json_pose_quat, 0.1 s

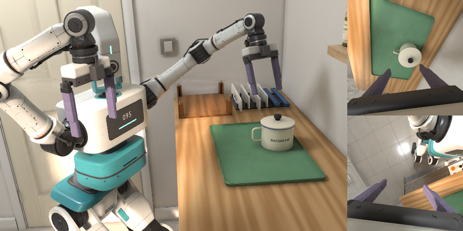R 313 -310 305, 0 0 -100, 0 100 0, 128. L 555 344 230, 29 -19 -94, 56 83 0, 100. Base. Camera 992 -943 658, -52 77 -36, 84 54 -7
{"right": {"position": [0.313, -0.310, 0.305], "rotation": [0.000, 0.000, 1.000, 0.000], "gripper": 0.128}, "left": {"position": [0.555, 0.344, 0.230], "rotation": [0.167, 0.287, 0.942, -0.052], "gripper": 0.100}, "base": [0.000, 0.000, 0.000]}

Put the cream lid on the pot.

{"done": true}
